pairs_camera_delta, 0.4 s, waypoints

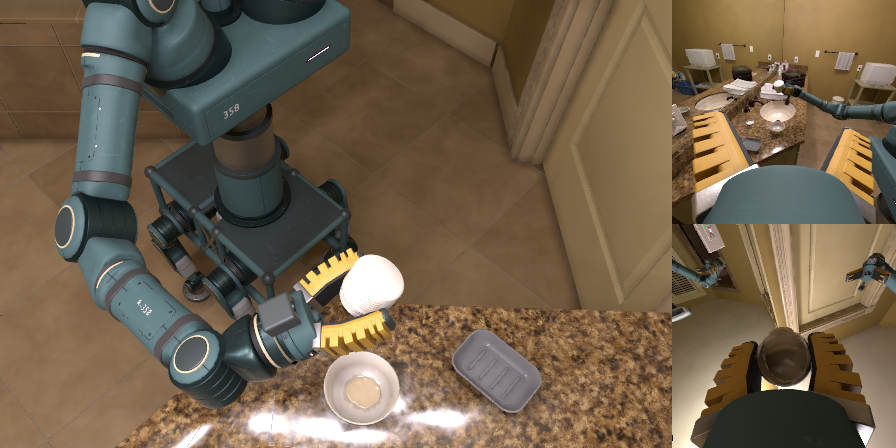R 35 73 645, 89 -44 -13, -31 -78 54, 49. L 301 -367 771, -55 72 -42, -83 -40 39, 87. Camera 890, 2 -57 -82

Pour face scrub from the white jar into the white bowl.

R: position x=-1 y=+19 z=+25 rotation rx=+0.2 ry=+0.1 rz=-0.1 grip=-9 | L: position x=+0 y=+1 z=-1
